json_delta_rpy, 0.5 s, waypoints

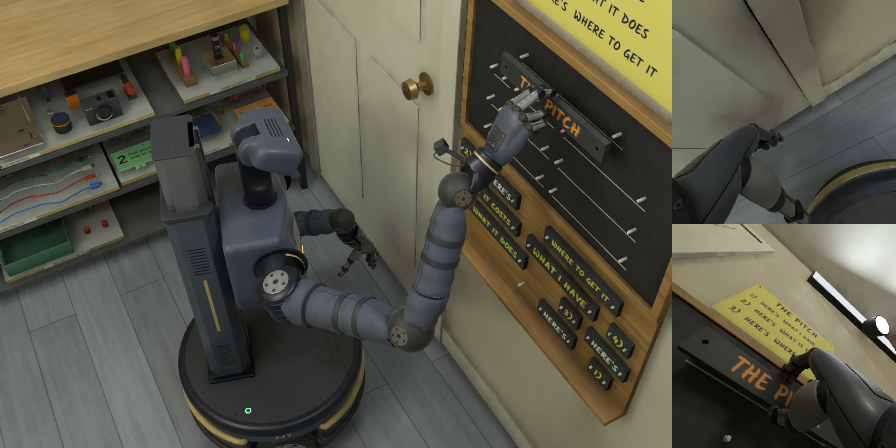R 592 -278 1248, 96 30 1, -1 0 100, 38, tips 15 20 124, 23 73 125, 6 73 125, -10 43 56, -22 41 51. L 293 169 332, -32 -13 -94, -86 -36 35, 96, tips 15 12 123, 21 -106 124, 4 -106 125, -13 -107 122, -28 -104 102. Base. Camera 72 -1356 2207, 7 67 -73, 98 -17 -6

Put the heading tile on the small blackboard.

{"right": {"position": {"x": 12.3, "y": 0.8, "z": 10.3}, "rotation": {"roll": 0.1, "pitch": -0.4, "yaw": -0.1}, "grip": 0.24, "thumb": {"thumb_x": 2.0, "thumb_y": 31.0, "thumb_z": -10.0}, "index": {"index_x": -1.0, "index_y": -16.7, "index_z": -3.9}, "middle": {"middle_x": -1.1, "middle_y": -15.6, "middle_z": -4.9}, "ring": {"ring_x": -0.1, "ring_y": 0.3, "ring_z": -0.3}, "little": {"little_x": 0.7, "little_y": -0.8, "little_z": 0.7}}, "left": {"position": {"x": 0.0, "y": 0.1, "z": 0.0}}}
